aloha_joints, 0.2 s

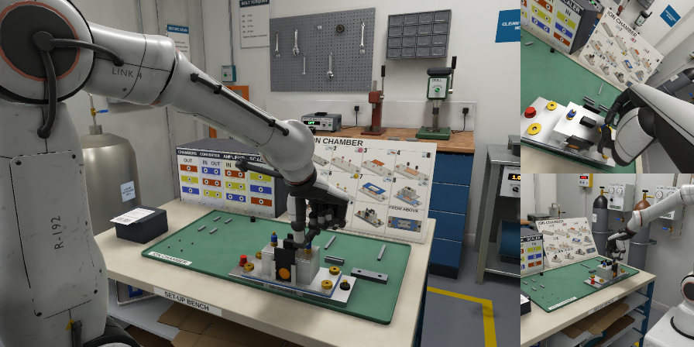R joints 19 -5 123 3 30 -23, 564 -131 111, 1 0 -100, 98 -20 1, 0, tips 24 50 154, 27 80 157, 9 62 95, -14 58 85, -30 58 77. Torso joints 439. Base. Camera -169 -343 491, 88 40 -27, 40 -91 -3
[0.330, -0.091, 2.144, 0.059, 0.516, -0.404, 0.00, 0.024, 0.050, 0.154, 0.027, 0.080, 0.157, 0.009, 0.062, 0.095, -0.014, 0.058, 0.085, -0.030, 0.058, 0.077, 0.439, 0.000, 0.000, 0.000]

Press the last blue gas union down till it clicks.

[0.331, -0.076, 2.164, 0.079, 0.485, -0.409, 0.00, 0.027, 0.074, 0.142, 0.030, 0.058, 0.143, 0.009, 0.062, 0.091, -0.014, 0.059, 0.081, -0.030, 0.059, 0.074, 0.438, 0.000, 0.000, 0.000]
